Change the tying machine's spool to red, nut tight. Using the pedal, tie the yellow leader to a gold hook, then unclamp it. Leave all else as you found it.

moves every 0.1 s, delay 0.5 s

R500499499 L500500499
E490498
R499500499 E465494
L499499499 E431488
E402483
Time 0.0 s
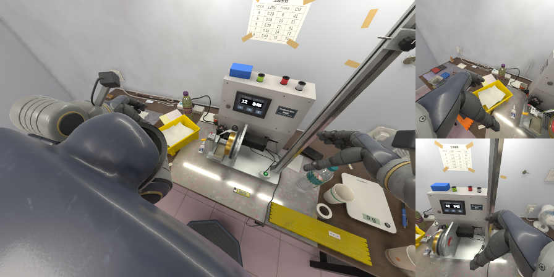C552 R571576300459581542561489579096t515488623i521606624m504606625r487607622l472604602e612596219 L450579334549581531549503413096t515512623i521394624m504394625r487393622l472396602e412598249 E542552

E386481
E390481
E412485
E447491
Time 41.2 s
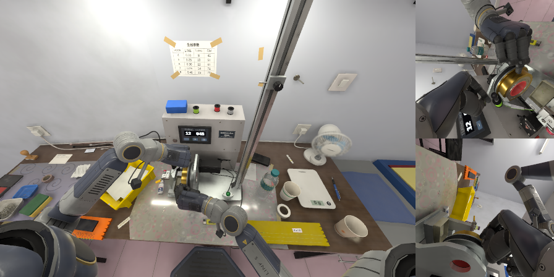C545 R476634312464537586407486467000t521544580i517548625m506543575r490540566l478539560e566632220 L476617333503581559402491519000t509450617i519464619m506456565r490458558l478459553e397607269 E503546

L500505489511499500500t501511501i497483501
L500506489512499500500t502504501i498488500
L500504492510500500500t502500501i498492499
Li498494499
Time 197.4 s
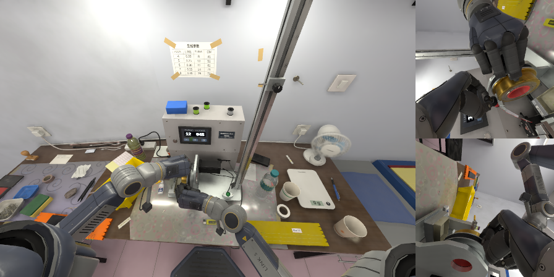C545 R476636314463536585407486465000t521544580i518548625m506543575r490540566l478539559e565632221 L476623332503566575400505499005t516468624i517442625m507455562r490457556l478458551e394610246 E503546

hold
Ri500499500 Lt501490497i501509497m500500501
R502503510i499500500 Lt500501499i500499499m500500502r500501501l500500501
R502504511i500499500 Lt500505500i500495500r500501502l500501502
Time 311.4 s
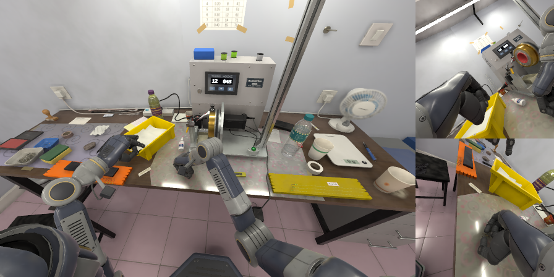C542 R473633335493599490419500559004t518533606i518560607m506543574r490540566l479539559e535624274 L437595341532564570473577442000t521456580i517452624m506456574r490459566l478461560e437635243 E506543

Rt499500502
Rt500504501i500496501
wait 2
R502505498499500499500i500496501
Rt500501501i500496501
Rt500497500i500500501
Rt500500499i500499499m500500499r500500499l500500499
Rt500501498i500498498m500500497r500500497l501500497
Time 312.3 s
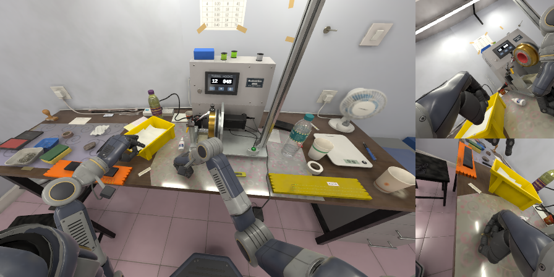C542 R473633335493599490419500559000t518537606i519557607m506543574r490540566l479539559e536624274 L437595341532564570473577442000t521456580i517452624m506456574r490459566l478461560e437635243 E506543

Rt500502499i500497499
Rm500500497r500500497l501501497
Rm500500497r500500497
R501504499m500500497l500500498
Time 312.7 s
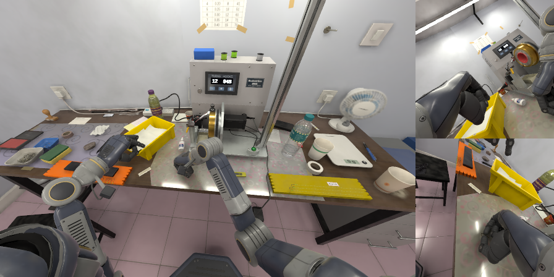C542 R473633335493599489419500559000t518537606i519556607m506543574r490540566l479539559e536624274 L437595341532564570473577442000t521456580i517452624m506456574r490459566l478461560e437635243 E506543

Ri500499501m500500497r500500497l500500498
Rm500500497
R501505499
Rt500502500m500500497r500501499l500501499
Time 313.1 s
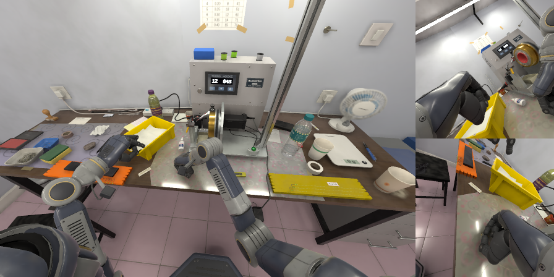C542 R473633335493599489419501559000t518538604i519554605m506544571r490540562l479540556e536624274 L437595341532564570473577442000t521456580i517452624m506456574r490459566l478461560e437635243 E506543

hold
hold
Rm500501500r500501499l500501499
hold
hold
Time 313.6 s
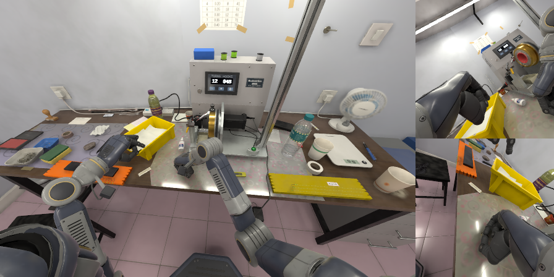C542 R473633335493599489419501559000t518537604i519553605m506544567r490540559l479540553e536624274 L437595341532564570473577442000t521456580i517452624m506456574r490459566l478461560e437635243 E506543

R501500499500500500500t500501500r499501499
Rr499501500l501499501
R501498499t500501500m500500501
R501494498r500500501
R501491499m500500502l500500501
R501490499500500500500r500499501l500500501
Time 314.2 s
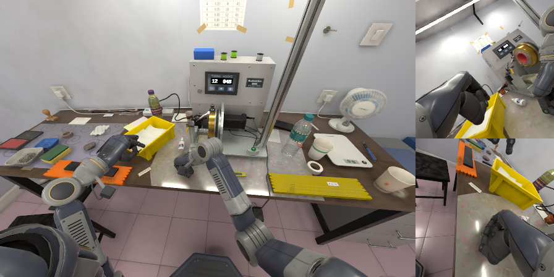C542 R473633335493599489419501559000t518537604i519553605m506544565r490542558l478542552e535624274 L437595341532564570473577442000t521456580i517452624m506456574r490459566l478461560e437635243 E506543

R500493499t500501502i500499502m500499509r500498508l500498507
Rt500503502i500498502
Rt500504501i500498501
Rt500504500
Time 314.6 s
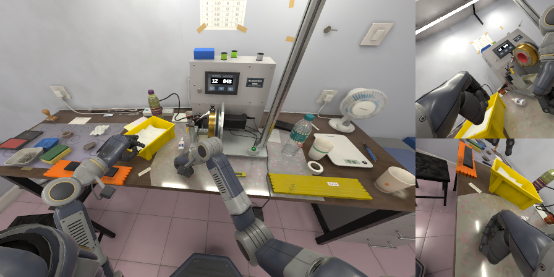C542 R473632335493599489419501559000t518538605i519553606m507544565r490542558l479541553e535623274 L437595341532564570473577442000t521456580i517452624m506456574r490459566l478461560e437635243 E506543

Rt500502499i500500499
Rt500497499i500504499
Rt500493500i499507499
Rt500493501i499507500
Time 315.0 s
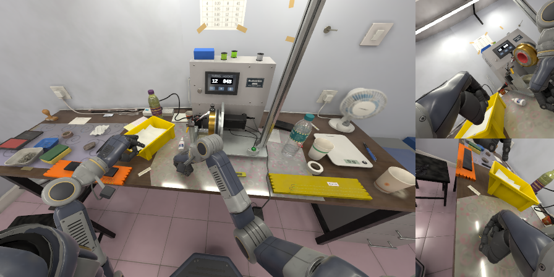C542 R473629335493599489419501559000t518539606i519553608m507543573r490540565l478539559e535622275 L437595341532564570473577442000t521456580i517452624m506456574r490459566l478461560e437635243 E506543

Rt500495500
hold
hold
hold
hold
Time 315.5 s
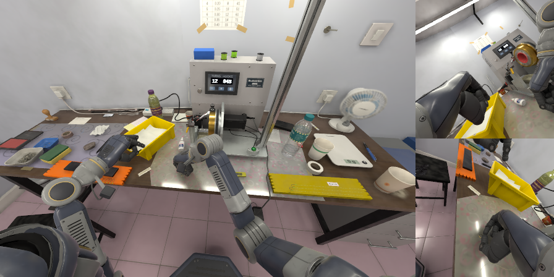C542 R473629335493599489419501559000t518538606i519556608m507543575r490540566l478539560e535622275 L437595341532564570473577442000t521456580i517452624m506456574r490459566l478461560e437635243 E506543

R500503498
R499506497500501500500
R499507497
R500505498
R500503499
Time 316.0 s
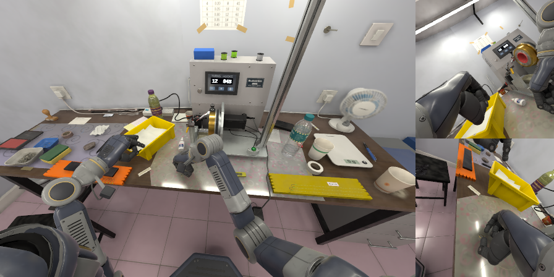C542 R473629335493599489419501559004t517533606i518561608m507543575r490540566l478539560e535622275 L437595341532564570473577442000t521456580i517452624m506456574r490459566l478461560e437635243 E506543

hold
hold
R501500499
R501502499
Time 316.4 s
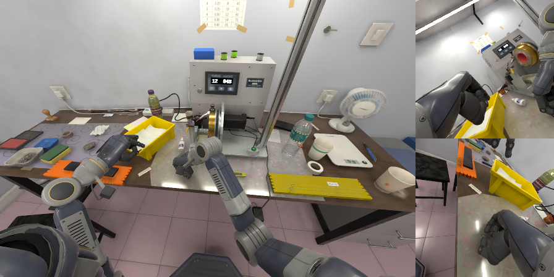C542 R473632334493599489420501560004t517533606i518561608m507543575r490540566l478539560e535623274 L437595341532564570473577442000t521456580i517452624m506456574r490459566l478461560e437635243 E506543

R501503499
R501503498
R501504498
hold
R501505499
Rt500500501
